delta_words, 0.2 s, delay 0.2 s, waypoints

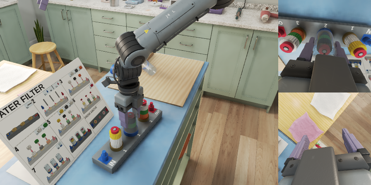R -470 286 1139, -44 88 -20, -42 0 91, 94. L -37 546 607, 0 100 0, -62 0 -79, 55. Base. Camera 638, -1 58 82, 100 1 0

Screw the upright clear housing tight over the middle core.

R right 1 tipaway 0 L right 0 cw 2 close 10 B500500500
